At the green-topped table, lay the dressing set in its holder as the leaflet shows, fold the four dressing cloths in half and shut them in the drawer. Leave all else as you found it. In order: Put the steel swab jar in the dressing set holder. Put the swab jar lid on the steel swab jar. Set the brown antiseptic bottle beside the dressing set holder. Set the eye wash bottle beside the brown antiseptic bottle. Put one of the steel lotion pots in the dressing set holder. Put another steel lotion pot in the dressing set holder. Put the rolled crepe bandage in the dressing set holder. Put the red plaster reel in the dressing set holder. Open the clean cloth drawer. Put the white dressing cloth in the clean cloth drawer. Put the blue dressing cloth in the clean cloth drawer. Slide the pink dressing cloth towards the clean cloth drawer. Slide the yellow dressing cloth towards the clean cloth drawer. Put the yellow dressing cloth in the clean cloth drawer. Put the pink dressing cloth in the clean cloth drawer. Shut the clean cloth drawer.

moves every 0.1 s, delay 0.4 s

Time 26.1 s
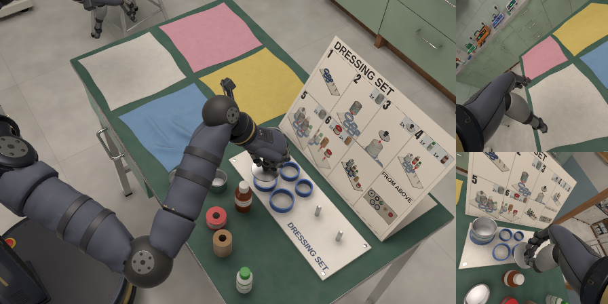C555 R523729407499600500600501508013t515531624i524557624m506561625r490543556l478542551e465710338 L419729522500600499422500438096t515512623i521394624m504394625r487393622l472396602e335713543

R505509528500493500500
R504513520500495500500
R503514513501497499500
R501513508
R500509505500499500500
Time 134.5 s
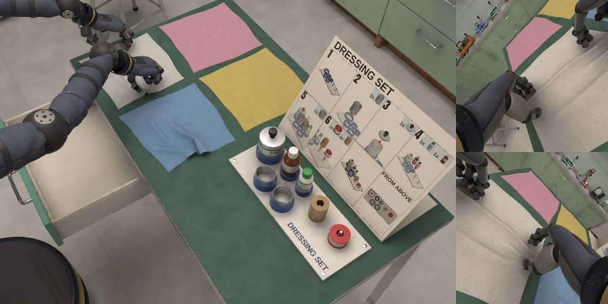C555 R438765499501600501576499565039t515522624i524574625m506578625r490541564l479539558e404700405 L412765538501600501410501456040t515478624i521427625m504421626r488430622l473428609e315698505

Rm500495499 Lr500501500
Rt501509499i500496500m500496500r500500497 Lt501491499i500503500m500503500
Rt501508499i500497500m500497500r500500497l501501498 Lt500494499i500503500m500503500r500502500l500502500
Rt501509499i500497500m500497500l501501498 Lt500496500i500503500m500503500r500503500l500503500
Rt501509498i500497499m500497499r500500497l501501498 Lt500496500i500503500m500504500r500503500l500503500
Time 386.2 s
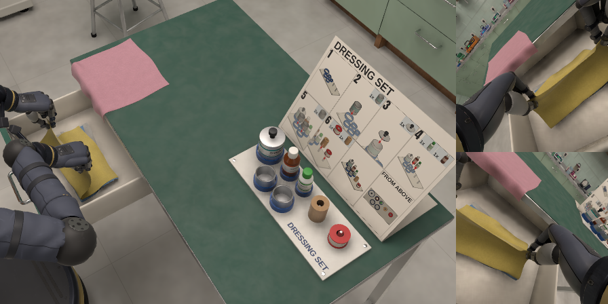C555 R399779434505600504578493562000t514540626i517552626m506545562r490543556l478542551e424720351 L369780472506600503412507452000t514462625i517448626m506455563r490457556l478459551e288704510

R510510507496499506500 L509511507497500507500
R509509506496500505500 L508510506496500507500
R507510505497500504500 L507510504496500507500e515496498
R507509504498500503500 L507510504497500506500
R507509503498500503500 L507509504497500506500
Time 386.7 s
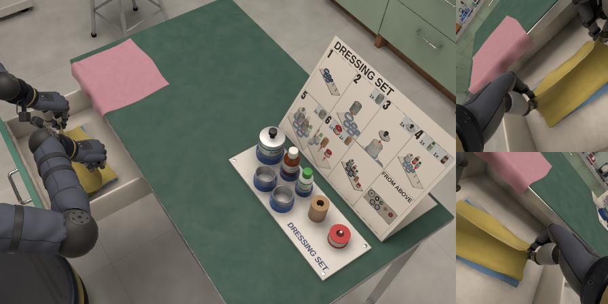C555 R405785439493600494578509562000t514540626i517552626m506545562r490543556l478542551e424718354 L374786476491600496413490452000t514462625i517448626m506455563r490457556l478459551e295702510

R506508503498500503500 L506509503497500506500
R504506503498500503500 L504507503498500504500
R503504502 L502504502499500502500
R501502501 L501501501499500501500
hold
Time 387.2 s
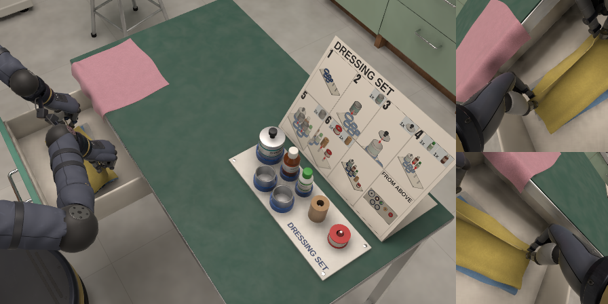C555 R409790441486598489577518561000t514540626i517552626m506545562r490543556l478542551e424718357 L378791479479597489415476453000t514462625i517448626m506455563r490457556l478459551e303701509

hold
hold
hold
hold
hold
hold
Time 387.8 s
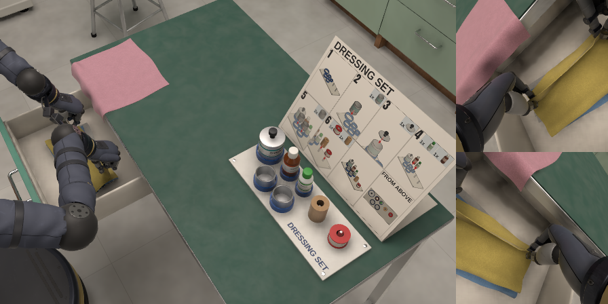C555 R410792442484598488577520561000t514540626i517552626m506545562r490543556l478542551e424718358 L379793479476596487416473454000t514462625i517448626m506455563r490457556l478459551e306702508

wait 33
R501500501 L500501501500500501500
R501501501 L501501501
R502502501500500499500 L503502502499500501500
R502502501 L504502502499500502500
L503502502
R501501500 L503501501500500501500
R501501500
hold
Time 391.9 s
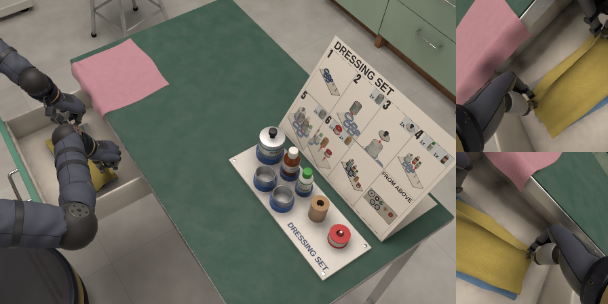C555 R411792442485598488577520561000t514540626i517552626m506545562r490543556l478542551e423718358 L379794480475596486416471454000t513461625i517448626m506455563r490457556l478459551e306702508

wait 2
R500500500501500499500 Lt503481493
R500499500t502512496i502490496m500499503r500499502l500499501 L500499501500500499500t503490496i501509496m500501502r500501502l500501501
R500499500501500499500t501494499i499508500m500498507r500499503l501498505 L501499501501500498500t502506499i499491500m500500506r500502507l501502505
R501499500501500498500t501483499i498520500m500500508r500498508 L501499501502500497500t502518500i498479500m500501510r500502506l501503506
R501499500501500498500t501479499i498523500m500501507r500498507l501498507 L501499500502500497500t501521500i498479500m500501509l501501507
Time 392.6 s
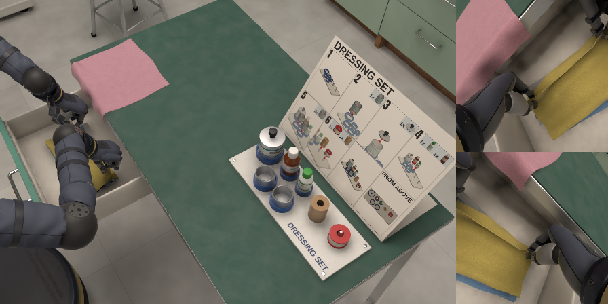C555 R411793442485598488577520561000t514540626i517552626m506545562r490543556l478542551e423718359 L380794480473595485417470454000t513461625i517448626m506455563r490457556l478459551e308702507

R500498500502500498500t501482499i499518499m500500502 L501499500501500497500t500516500i499483499r500500502
R500498500502500498500t500492499i500507499m500500502r500499503l500500503 L501499500501501496500t500506500i500494500r500500502
R500499500502500498500i500501500m500500502r500500502 L501498501502500496500i500498500r500500502
R500499501501500498500m500500503 L501498501502500497500r500500502l500500501
R501499501501500498500 L501499501502500497500r500500502
